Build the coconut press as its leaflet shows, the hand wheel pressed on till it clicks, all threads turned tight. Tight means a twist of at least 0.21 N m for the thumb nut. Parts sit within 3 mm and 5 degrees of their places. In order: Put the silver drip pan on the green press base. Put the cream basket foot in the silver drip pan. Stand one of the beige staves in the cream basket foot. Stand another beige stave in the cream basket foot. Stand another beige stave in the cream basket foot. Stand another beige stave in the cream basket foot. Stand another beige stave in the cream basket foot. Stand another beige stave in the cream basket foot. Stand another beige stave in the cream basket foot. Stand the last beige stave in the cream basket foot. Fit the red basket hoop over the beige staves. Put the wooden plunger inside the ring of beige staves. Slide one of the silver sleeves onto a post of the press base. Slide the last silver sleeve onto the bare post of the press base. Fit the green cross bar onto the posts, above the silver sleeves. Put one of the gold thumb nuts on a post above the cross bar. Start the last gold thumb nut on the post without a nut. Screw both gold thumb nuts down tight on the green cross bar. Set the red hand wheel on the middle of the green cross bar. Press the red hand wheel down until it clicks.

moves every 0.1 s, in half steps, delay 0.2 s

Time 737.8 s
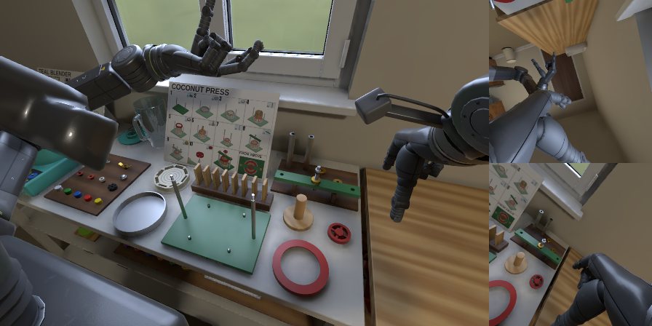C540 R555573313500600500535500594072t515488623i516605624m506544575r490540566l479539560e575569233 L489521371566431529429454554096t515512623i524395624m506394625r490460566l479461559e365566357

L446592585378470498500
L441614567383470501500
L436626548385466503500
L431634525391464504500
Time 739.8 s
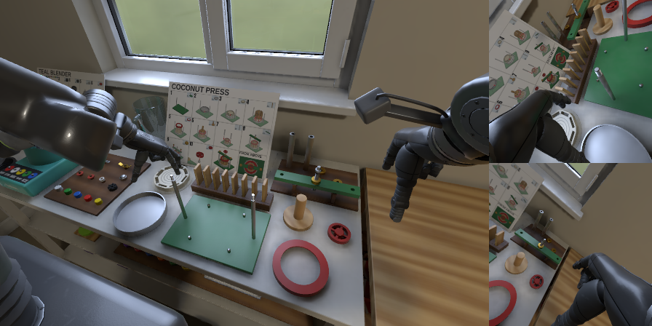C540 R555573313500600500535500594072t515488623i516605624m506544575r490540566l479539560e576569233 L429610365482598490416479451096t515512623i524395624m506394625r490460566l479461559e341573345

hold
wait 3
L498496498
hold
hold
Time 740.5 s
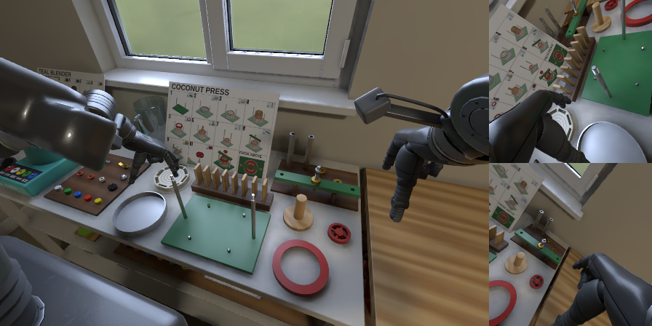C540 R555573313500600500535500594072t515488623i516605624m506544575r490540566l479539560e576569233 L429610365481598489416478450096t515512623i524395624m506394625r490460566l479461559e341572345

hold
R490506498500492500500t500504501i500497501 L500516498t500496501i500507501m500504500
R478516499500484500500t500509501i500491501 L500538498t500491501i500512501m500509500
R462530502500472500500t500511501i500489501 L498566498t500489501i500514501m500512500
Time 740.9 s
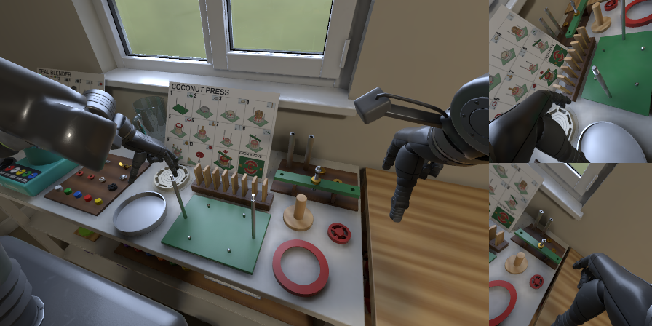C540 R554573313500600500533500594071t515489623i516605624m506544575r490540566l479539560e576569232 L429611365481598489416478450096t515511623i524396625m506395625r490460566l479461559e341573345

R448542502500462500500t500513500i500488500 L498580498t500487500i500512500m500512500
R442548503502458500500t500512500i500488500 L498574498t500488500i500511500m500512500
R446546502502460500500t500513500i500487500 L500552498500500498500t500487500i500511500m500512500
R458536500500466500500t500514500i500487500 L500526498t500486500i500511500m500512500
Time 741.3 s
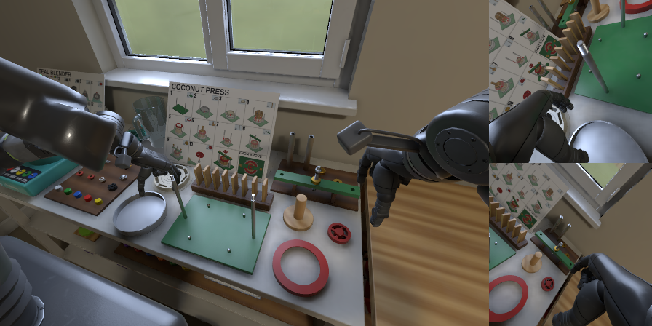C540 R545582314500600500509500600048t515504624i516590625m506544575r490540566l479539560e575572230 L428626365481598489416478450069t515496624i524414626m506410625r490460566l479461559e340579345

R470524501500478502500t500513500i500487500 L500508498t500488500i500512500m500512500
R484510500500488502500t500503500i500496500 Lt500490500i500512500m500512500
R494502499t501516497i501483497m500500498r500500498l500500498 Lt500491500i500506500m500512500
Rt500501500i500497500m500499500r500500499l500500499 Lt500491500i500506500m500505500
